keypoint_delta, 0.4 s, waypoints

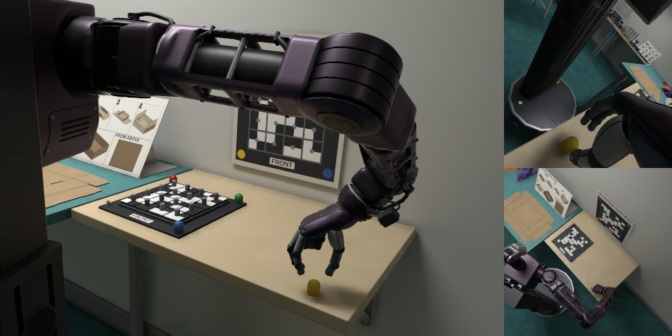R 127 355 638, -1 100 1, -99 -1 14, 33, tips 13 16 104, 20 62 106, 5 62 105, -8 34 56, -18 32 50. Base. Camera 404, 2 28 96, 100 -6 0

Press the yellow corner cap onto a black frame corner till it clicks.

R501505501498499499507499498t500500500i500500500m500500500l500500500 B500500500
